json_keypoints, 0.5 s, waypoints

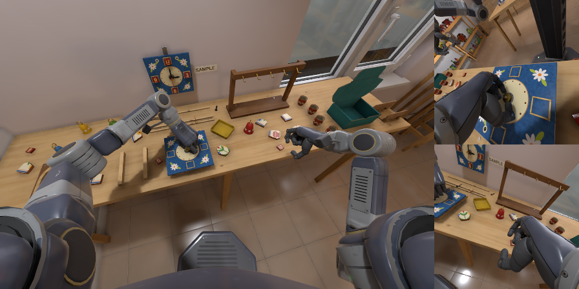R 435 -267 991, -1 34 -94, 98 17 6, 19, tips 17 23 107, 17 71 107, 6 43 74, -9 40 66, -21 39 59. L 494 128 888, 0 0 -100, 57 82 0, 12, tips 18 -28 106, 18 -67 107, 7 -43 74, -10 -40 66, -21 -39 59. Base. Head 0 55. Camera 106 -1 1488, 57 0 -82, 0 -100 0
{"right": {"points": [435.5, -308.3, 1103.3, 415.6, -270.5, 989.5, 453.8, -263.7, 991.7], "thumb": [16.6, 23.1, 106.6], "index": [17.1, 70.6, 107.5], "middle": [6.5, 43.4, 74.1], "ring": [-9.5, 40.0, 65.8], "little": [-21.1, 39.3, 59.3]}, "left": {"points": [494.7, 127.9, 1007.7, 503.3, 141.1, 887.6, 485.0, 114.4, 887.7], "thumb": [17.8, -27.8, 106.1], "index": [17.7, -66.8, 107.5], "middle": [6.6, -43.5, 74.1], "ring": [-10.3, -39.7, 66.2], "little": [-21.3, -39.4, 59.5]}, "base": [0.0, 0.0, 0.000], "head": [-0.002, 0.959]}

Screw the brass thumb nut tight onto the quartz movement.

{"right": {"points": [435.3, -308.1, 1103.4, 415.3, -270.2, 989.6, 453.7, -263.4, 991.9], "thumb": [16.6, 22.9, 106.7], "index": [17.0, 70.7, 107.5], "middle": [6.5, 43.4, 74.2], "little": [-21.0, 39.3, 59.5]}, "left": {"points": [494.6, 129.7, 1007.2, 491.0, 145.8, 887.3, 498.0, 114.6, 887.1], "thumb": [17.9, -28.0, 106.8], "index": [17.7, -66.9, 107.4], "middle": [6.6, -43.5, 74.2], "ring": [-10.4, -39.8, 66.5], "little": [-21.1, -39.4, 59.5]}, "base": [0.1, 0.2, 0.000]}
